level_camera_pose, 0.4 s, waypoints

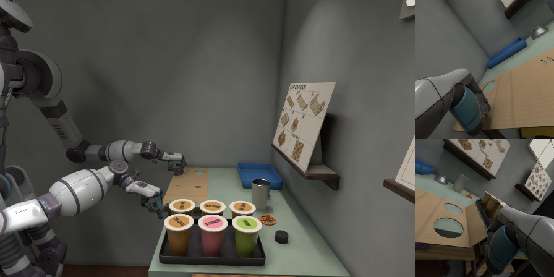R -191 524 880, 34 93 -12, 84 -36 -41, 0, tips 29 54 100, 26 59 153, 8 54 93. L -148 518 1372, 35 91 23, -85 41 -34, 0, tips 30 -54 100, 28 -49 149, 8 -55 93. Base. Camera 1335, 0 22 98, 100 -2 0
R452631470534593488584464459000t500500500i500500500m500500500 L463629593535591523415541466000t500500500i500500500m500500500 B500500500

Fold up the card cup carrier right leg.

R453629474534594491584466458000t500501500i499502501 L463635590534591523415540466000t500499500i499498502
